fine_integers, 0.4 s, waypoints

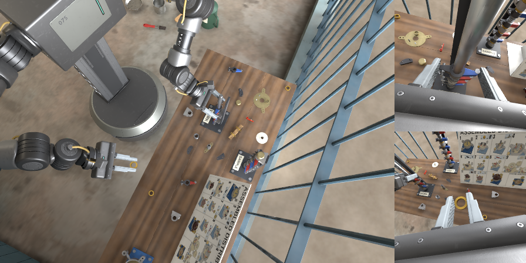R 608 -273 1133, 62 45 -64, 58 -81 -1, 24. L 670 125 944, 74 20 -64, 26 -97 0, 72. Base. Camera 851 -228 2016, -16 20 -97, 77 64 0
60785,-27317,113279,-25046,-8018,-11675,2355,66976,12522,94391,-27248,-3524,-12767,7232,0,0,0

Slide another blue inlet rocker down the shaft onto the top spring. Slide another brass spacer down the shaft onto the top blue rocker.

61128,-22155,112796,-24962,-8198,-11654,126,66417,12395,94826,-27257,-3536,-12769,8732,-12,1,2
